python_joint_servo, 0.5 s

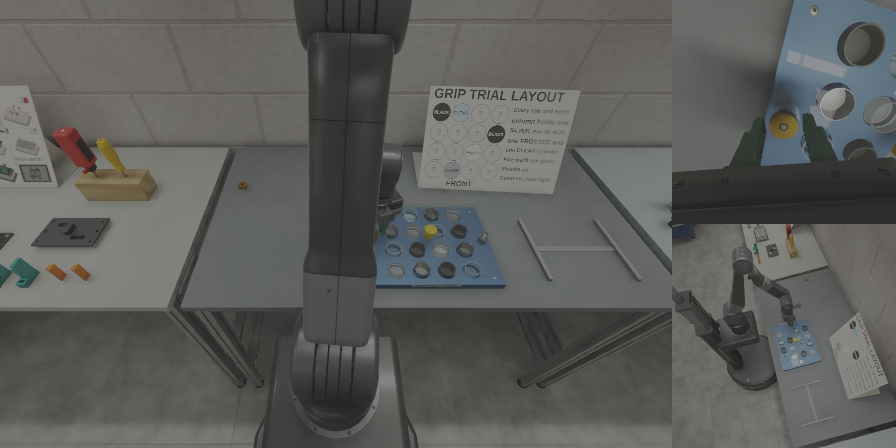R joints 5 32 111 0 37 -26, 414 -97 61, 0 0 -100, 35 -94 0, 39. Torso joints 451. Base. Head 0 49. Camera -91 0 670, 66 0 -75, 0 -100 0
arm.servo_j([0.091, 0.559, 1.942, 0.003, 0.641, -0.449])
arm.gripper.move(0.039)
torso.move(0.451)
base.move(0.000, 0.000, 0.000)
head.move(-0.001, 0.851)

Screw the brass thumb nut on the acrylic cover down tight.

arm.servo_j([0.091, 0.558, 1.942, 0.007, 0.640, -1.592])
head.move(-0.003, 0.850)
